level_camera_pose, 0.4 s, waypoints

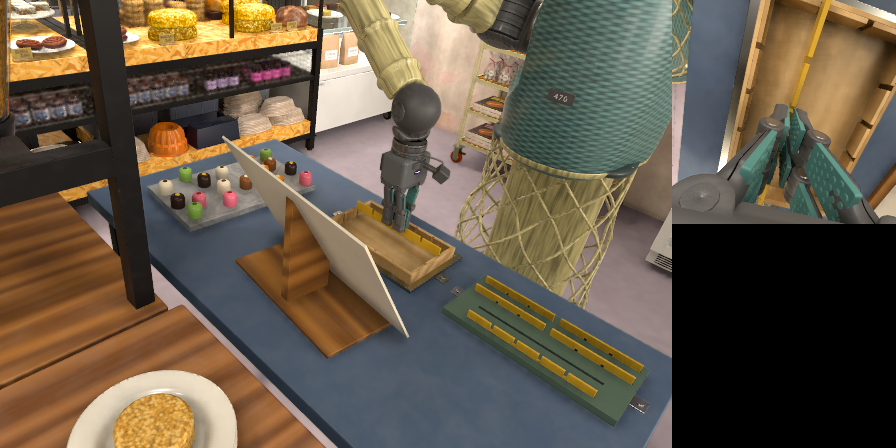R 173 534 864, 1 100 0, -71 0 -70, 3. Camera 586, 5 54 84, 100 -10 0
R543633466501600500429500430003

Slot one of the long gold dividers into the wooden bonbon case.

R543635466500600500429500430000
